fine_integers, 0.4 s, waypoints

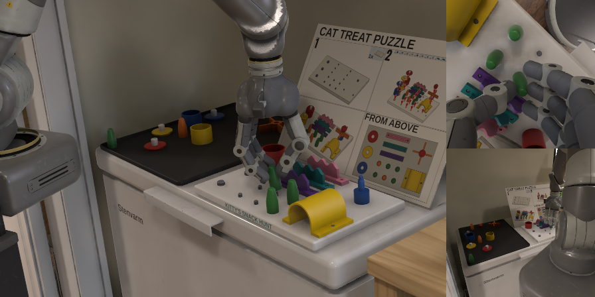R 339 -384 81, 0 0 -100, -29 96 0, 12, tips 0 -17 175, 30 12 177, 0 18 179, -30 13 177. Base. Camera -755 -1031 591, 77 53 -35, 54 -84 -9
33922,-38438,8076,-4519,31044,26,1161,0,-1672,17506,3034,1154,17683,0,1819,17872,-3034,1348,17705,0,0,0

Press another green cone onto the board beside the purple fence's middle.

33968,-38365,7461,-4528,31130,258,0,0,-1191,17336,3034,1187,17690,0,1005,17609,-3034,1338,17709,11,1,0
